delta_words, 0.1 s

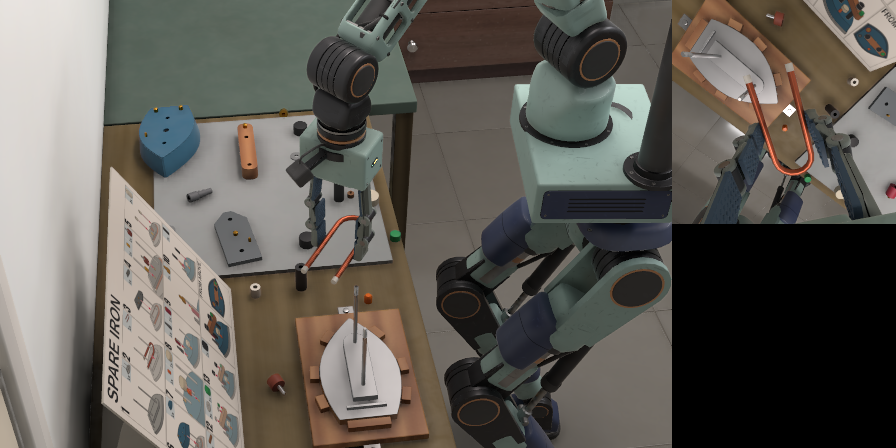R 10 1020 1118, -1 100 1, -90 -1 44, 52. Base. Camera 1988, 0 66 75, 100 -1 0

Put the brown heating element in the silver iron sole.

R right 8 up 14 near 27 ccw 9 close 12 B500500500
